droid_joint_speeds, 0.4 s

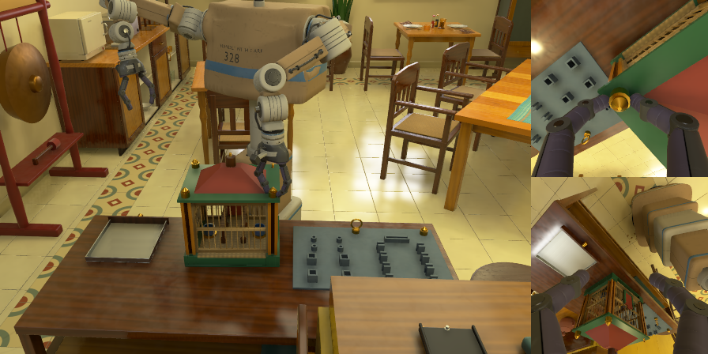R joints 132 60 -125 127 -65 20 -8, 325 -303 359, 6 24 -97, -96 26 0, 69, tips 0 -43 146, 0 42 147. L joints 102 21 -127 67 -64 23 -140, 486 297 248, 0 0 -100, -12 -99 0, 21, tips 0 19 146, 0 -18 146. Torso joints 734. Base. Camera 1432 789 854, -78 -42 -47, -47 88 -1

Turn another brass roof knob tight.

[0.00, 0.00, 0.00, 0.00, 0.00, 0.00, 0.00, 0.45, 0.000, 0.000, 0.000, 0.000, 0.000, 0.000, -0.02, 0.01, 0.05, -0.03, -0.05, -0.02, 0.19, 0.72, 0.000, 0.021, 0.002, 0.000, -0.021, 0.002, 0.000, 0.000, 0.000, 0.000]
